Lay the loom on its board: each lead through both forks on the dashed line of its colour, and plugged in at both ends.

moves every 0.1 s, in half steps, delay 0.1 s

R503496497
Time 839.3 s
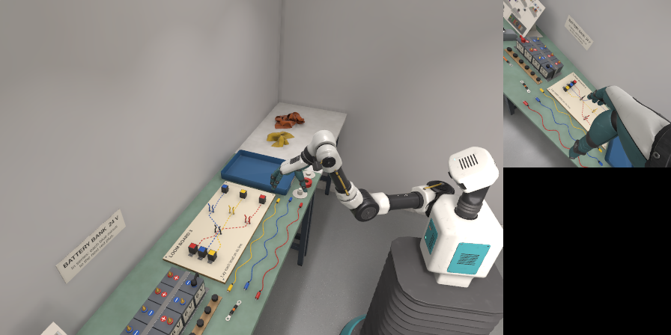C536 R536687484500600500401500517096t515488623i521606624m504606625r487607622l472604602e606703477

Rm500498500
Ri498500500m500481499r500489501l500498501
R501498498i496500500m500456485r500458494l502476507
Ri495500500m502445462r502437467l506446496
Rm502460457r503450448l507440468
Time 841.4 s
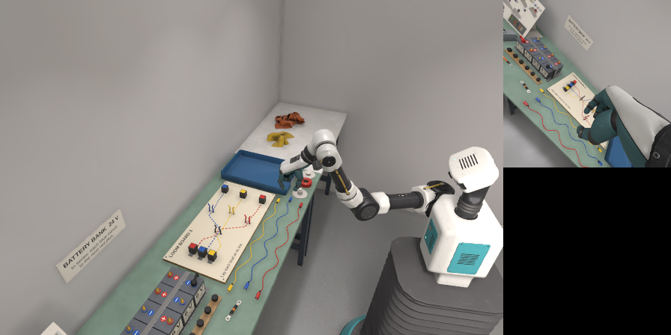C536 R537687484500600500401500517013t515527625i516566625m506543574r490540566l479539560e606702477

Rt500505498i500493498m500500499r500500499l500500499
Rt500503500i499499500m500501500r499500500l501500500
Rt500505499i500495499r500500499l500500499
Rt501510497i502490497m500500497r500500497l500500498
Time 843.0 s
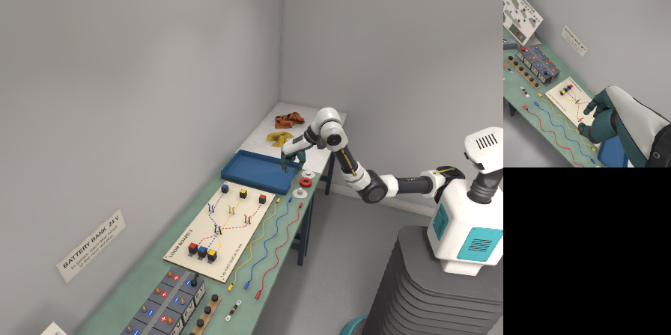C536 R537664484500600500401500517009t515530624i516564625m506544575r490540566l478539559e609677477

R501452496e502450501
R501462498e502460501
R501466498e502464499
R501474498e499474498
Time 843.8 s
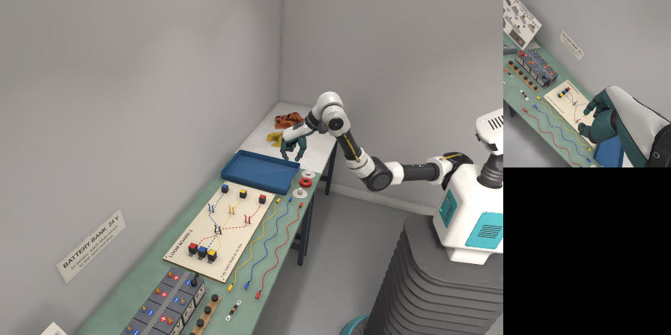C536 R537654484500600500401500517009t515530624i516564625m506544575r490540566l478539559e609667477

R503492497
hold
E490501
E466504
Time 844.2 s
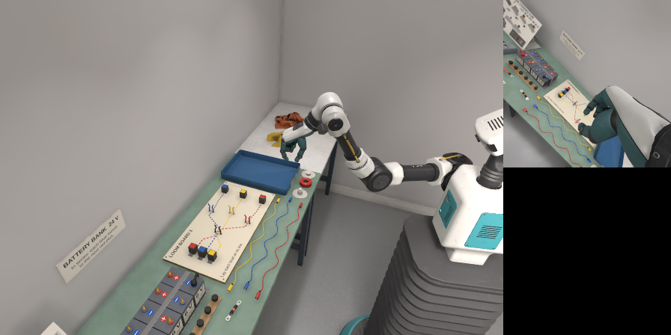C536 R537654484500600500401500517009t515530624i516564625m506544575r490540566l478539559e609667477

E433508
E400513
E376516
E368517
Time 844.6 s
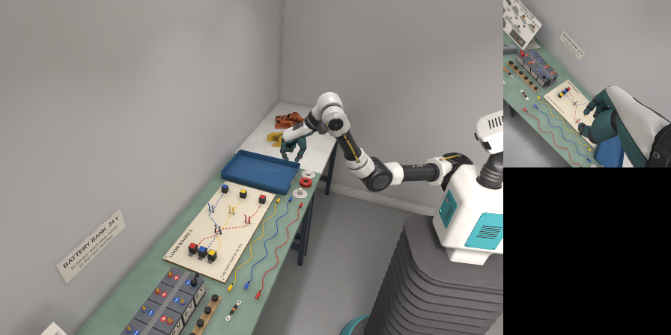C536 R537654484500600500401500517009t515530624i516564625m506544575r490540566l478539559e609667477

E375516
E399512
E434508
hold
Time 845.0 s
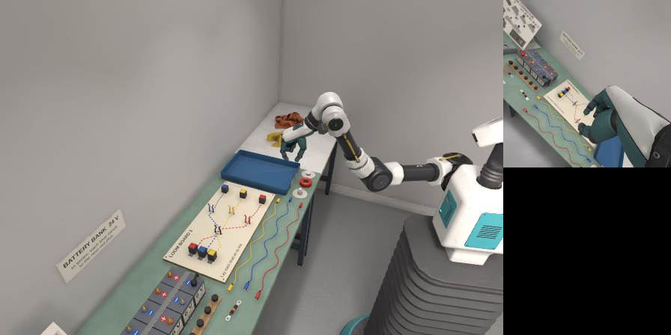C536 R537654484500600500401500517009t515530624i516564625m506544575r490540566l478539559e609667477

hold
hold
hold
hold
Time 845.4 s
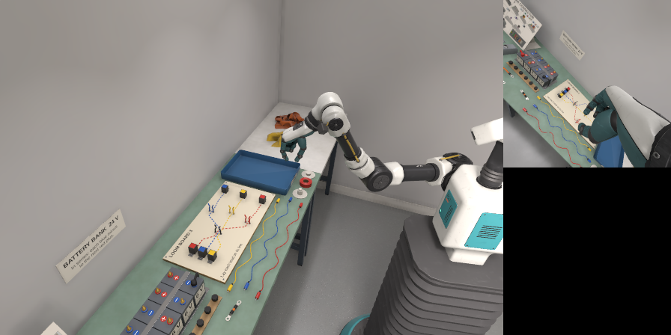C536 R537654484500600500401500517009t515530624i516564625m506544575r490540566l478539559e609667477

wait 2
B504497506
B511490517
B520481531
B529473544
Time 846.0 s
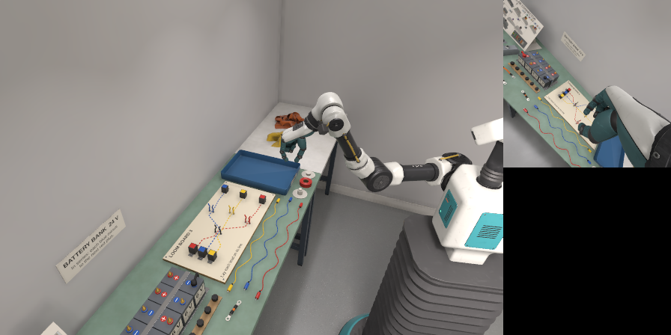C536 R535653480499600500401499513009t515530624i516564625m506544575r490540566l478539559e605667478

B536468554
B541464561
B544462565
B543463564
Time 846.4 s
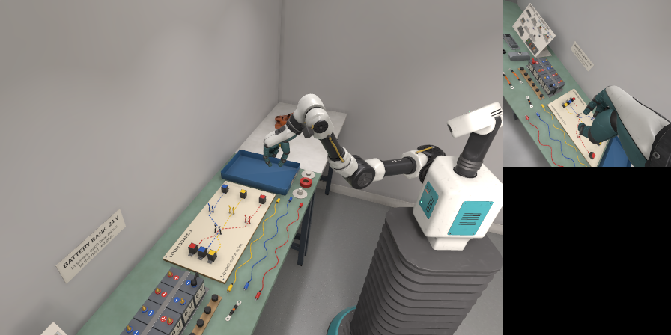C536 R514654471500600500400500495009t515530624i516564625m506544575r490540566l478539559e586667481

B540466560
R509494489 B535470553
B528476543
B519483530
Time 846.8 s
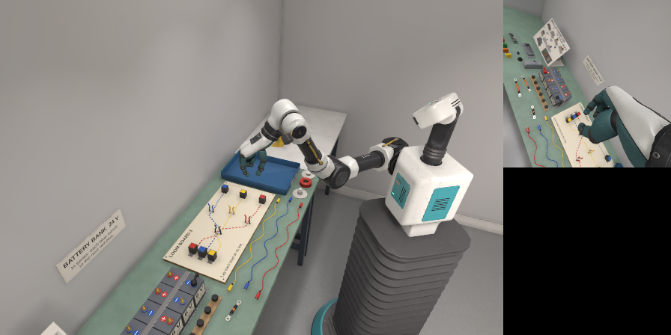C536 R500654460500600500402500480009t515530624i516564625m506544575r490540566l478539559e570667479

B510491516
hold
hold
hold
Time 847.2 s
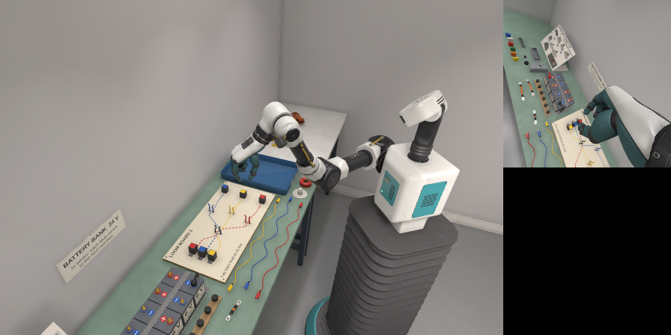C536 R498653456500600500403500476009t515530624i516564625m506544575r490540566l478539559e567667478

hold
hold
hold
hold
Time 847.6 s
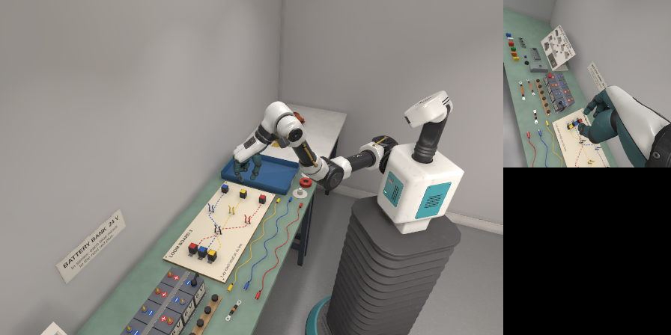C536 R498654456500600500403500476009t515530624i516564625m506544575r490540566l478539559e567667479

hold
hold
hold
hold
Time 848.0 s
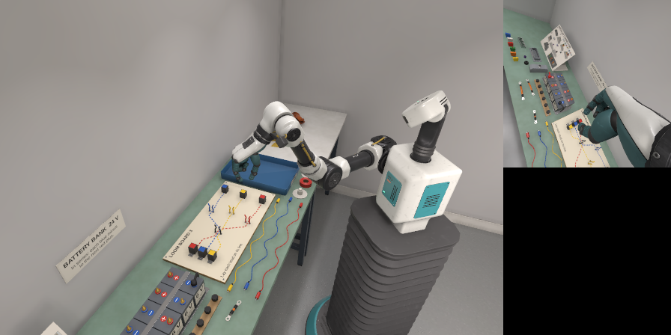C536 R498653456500600500403500476009t515530624i516564625m506544575r490540566l478539559e567667479

hold
R500496503501500501500
R498494510504502504500
R495492518507502507500
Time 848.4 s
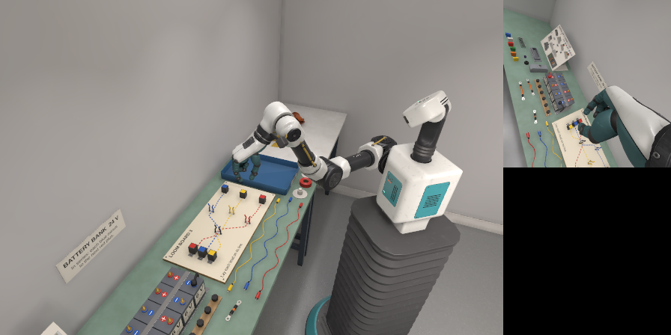C536 R497654457500600500403500476009t515530624i516564625m506544575r490540566l478539559e567667479

R492490527508504509500
R489488535511504512500
R489488544514506515500
R486488552517508517500
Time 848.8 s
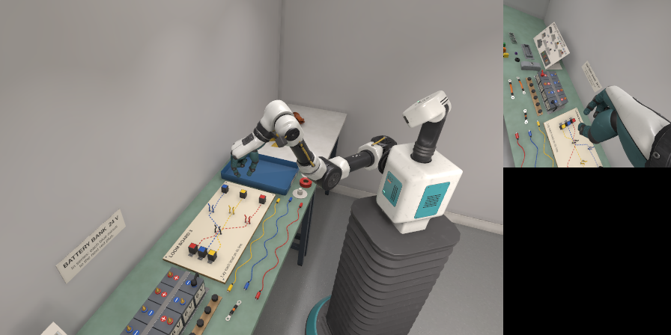C536 R495652463493600506403495478009t515530624i516564625m506544575r490540566l478539559e566668480

R484486562519512517500
R484490570522516518500
R485498580522520518500
R482516589519528517500
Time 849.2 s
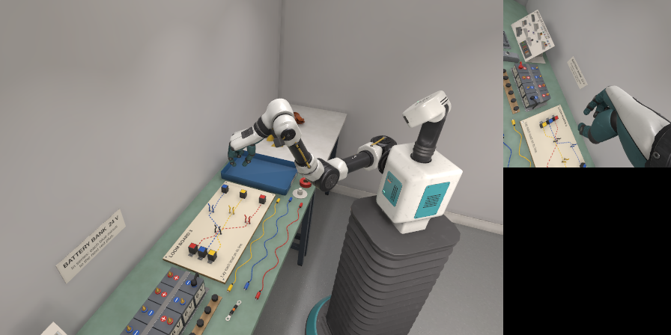C536 R491650476483596520402486486009t515530624i516564625m506544575r490540566l478539559e564672482

R479542589511534514500
R477566580500540514500
R480584569490542512500
R484596562484544512500
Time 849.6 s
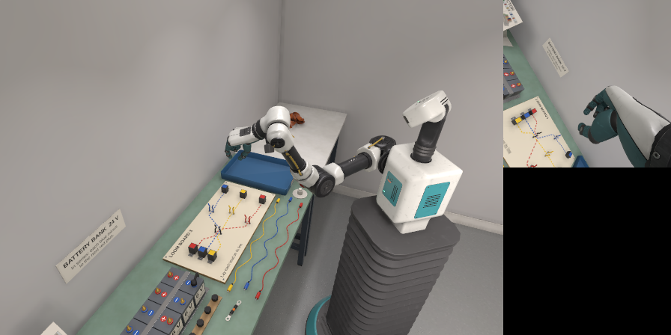C536 R486660493479594529403476508009t515530624i516564625m506544575r490540566l478539559e563686486

R489602561484544512500
R494604564484546515500
R501604568487546518500
R508606572488544519500
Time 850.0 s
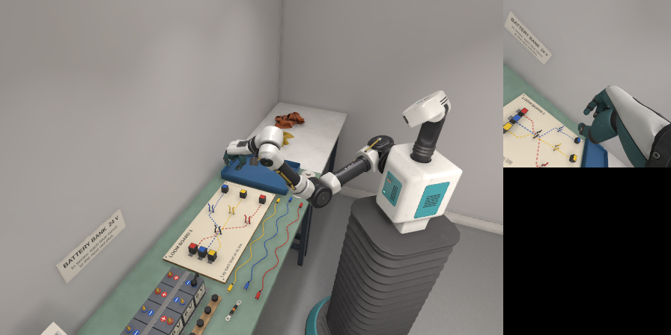C536 R483683507478595524415469542009t515530624i516564625m506544575r490540566l478539559e565704491

R514608575488542519500
R516610578487538521500
R522612581485532519500
R525612584485528519500
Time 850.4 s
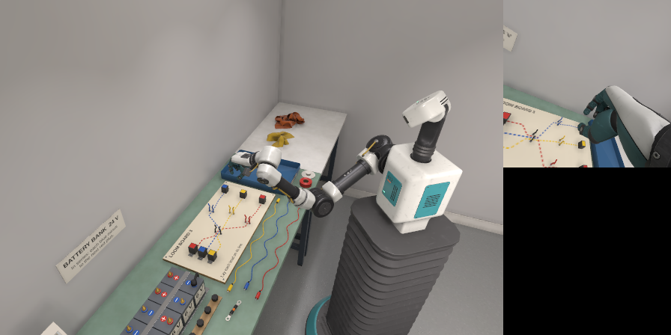C536 R485702520472593523431464563009t515530624i516564625m506544575r490540566l478539559e573724500

R529610586485524517500
R534610589487518512500
R540606594493512507500
R545602603497506500500
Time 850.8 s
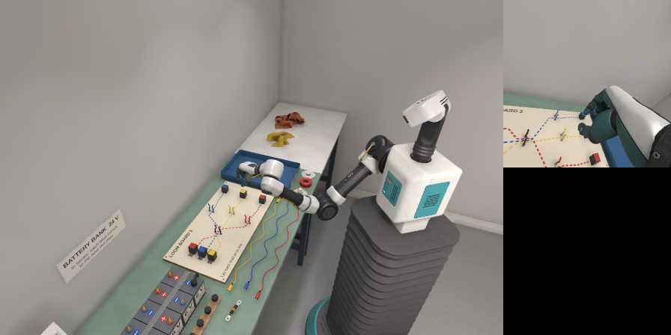C536 R490724538466592518445465575009t515530624i516564625m506544575r490540566l478539559e585740517

R550594607502498493500
R554588606506492486500
R555576599509490483500
R556564588509488483500
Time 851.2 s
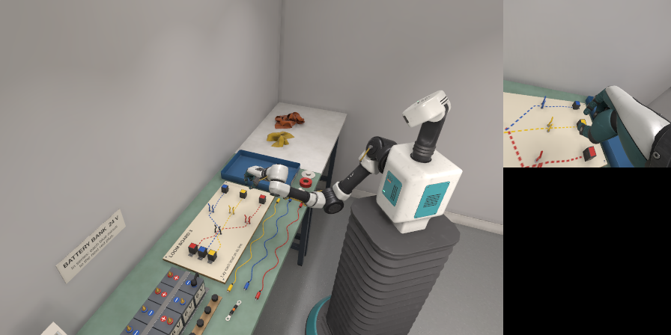C536 R501745561471594520440467573009t515530624i516564625m506544575r490540566l478539559e599748541

R556552576509486483500
R555546567509484480500
R554538557508484479500
R551532548506484480500
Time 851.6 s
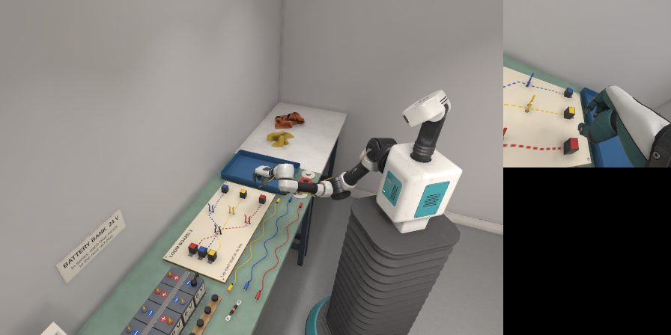C536 R512755575481596522429471565009t515530624i516564625m506544575r490540566l478539559e612746563

R551528540506482480500
R549526531505482479500
R546522522505484479500
R543520517503484477500
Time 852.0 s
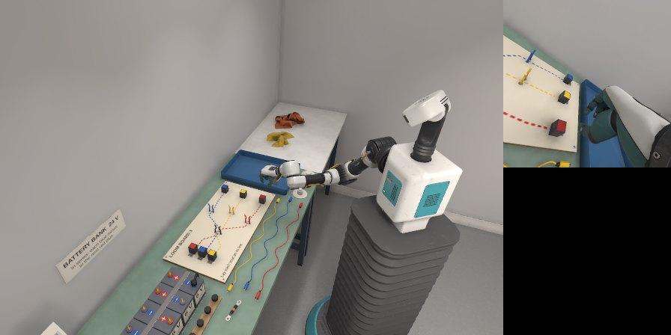C536 R521760581490597524420478556009t515530624i516564625m506544575r490540566l478539559e621737580

R539518512503486477500
R538516508503486480500
R534514504502488482500
R531512501500488483500
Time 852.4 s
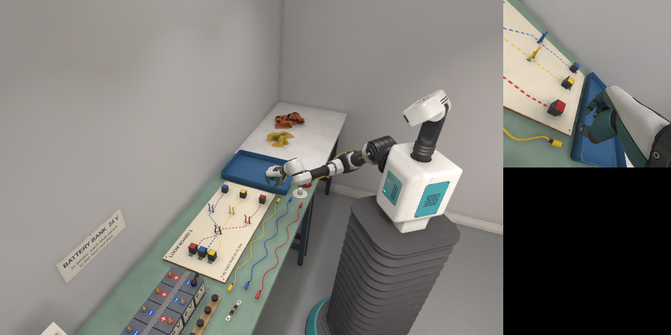C536 R529764584501597526413488547009t515530624i516564625m506544575r490540566l478539559e626728590

R527510499502490484500
R524508499502492487500
R520508498500494489500
R514504498500494492500
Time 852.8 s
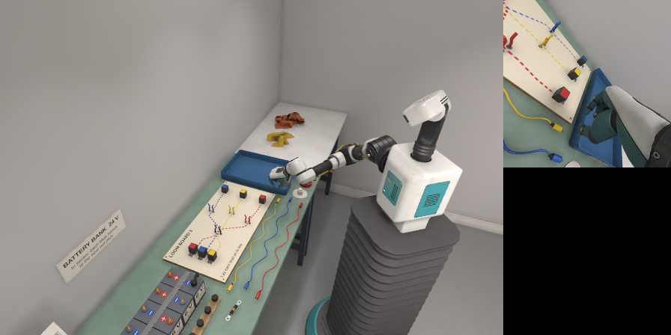C536 R535767585509596527409497541009t515530624i516564625m506544575r490540566l478539559e627721596

R510502496500496494500
R506500497502498496500
R502500496
hold
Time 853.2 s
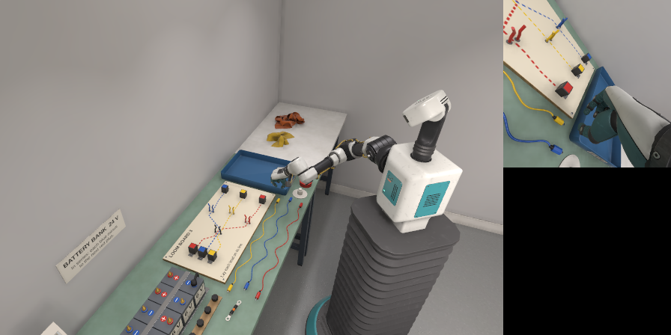C536 R537767585512596527408500539009t515530624i516564625m506544575r490540566l478539559e627719597

hold
hold
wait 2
R497498497
R496498496
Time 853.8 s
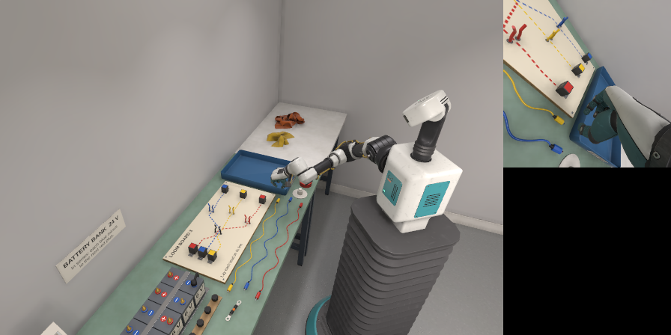C536 R537767585512595527408500539009t515530624i516564625m506544575r490540566l478539559e627720596

R496498496
hold
hold
R500512497500490500500t500498500i500502500
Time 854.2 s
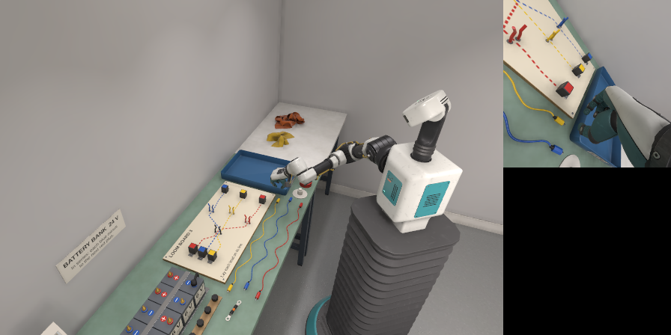C536 R536767585512595527408500540009t515530624i516564625m506544575r490540566l478539559e627721595

R500528497500480500500
R501544499500472500500
R501550499499468501500
R503554497500466500500
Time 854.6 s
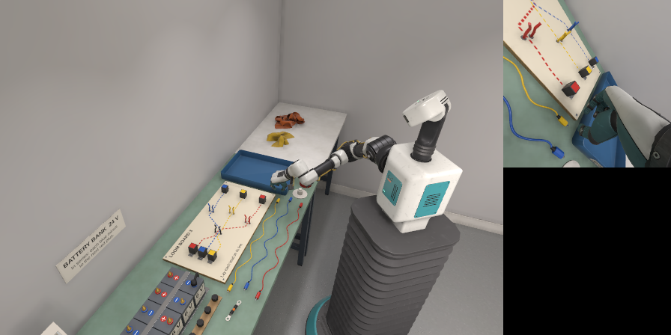C536 R536775585507596529403500524012t515528624i516565625m506544575r490540566l478539559e631719597

R501552499500466500500
R501554499500466500500
R501552499499466501500
R500546497499476501500
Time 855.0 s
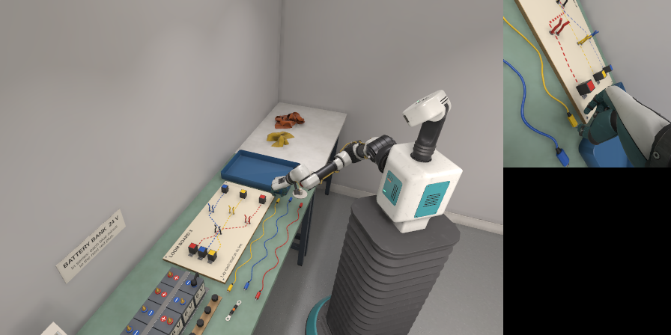C536 R536786585501596529400500501012t515528624i516566625m506544574r490540566l478539559e635721596

R500538497500488500500
R499530496500496500500
R499522496
R499512499
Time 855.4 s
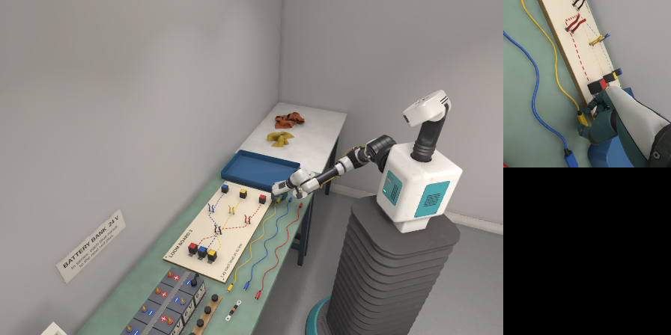C536 R536792585499596529400500495012t515528624i516566625m506544574r490540566l478539559e637728591

hold
Ri499500501
Rt500504500i500498500m500500499
Rt501508498i501494498m500500497r500501498l501500498
Rt501511497i501490497m500500497r500500497
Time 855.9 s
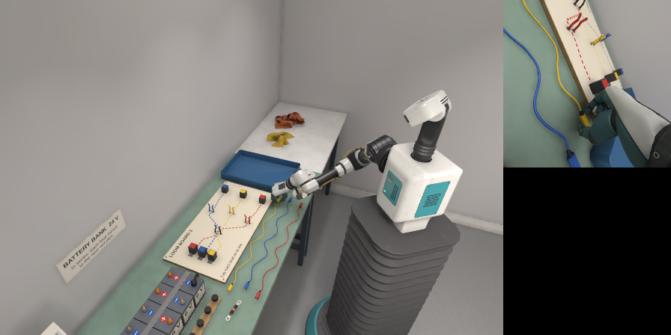C536 R536793585498596529400500495010t515530624i515565625m506544574r490540566l478539559e637728591

R501498499t501514496i502487496m500500497r500500497l501501497
Rt501510498i501491498m500500497r500500497
Rt500504500i500497500m500500497r500500497l501500498
Rt501502500i500498500m500500497r500500497l500500498
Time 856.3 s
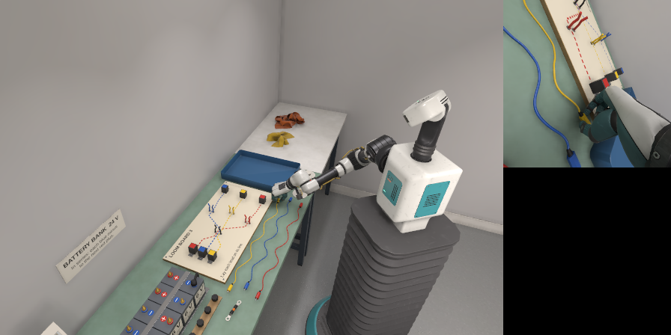C536 R537793585499596529400500496003t515534623i516560624m506544570r490540562l479540556e637728591

Rm500500497r500500497l500500498
Rt501506499i500495499m500500497l500500498
Rm500500497r500501498l500501498
R499490499
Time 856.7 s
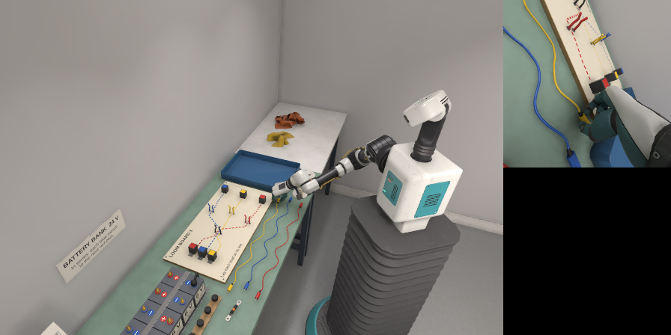C536 R537793585499596529400500495003t515534624i516560625m506544566r490540559l479540553e637728591

R499476499t501506498i501494498m500501498l500501499
R499462499t501507498r499501499l500501499
R499458496
R499468496
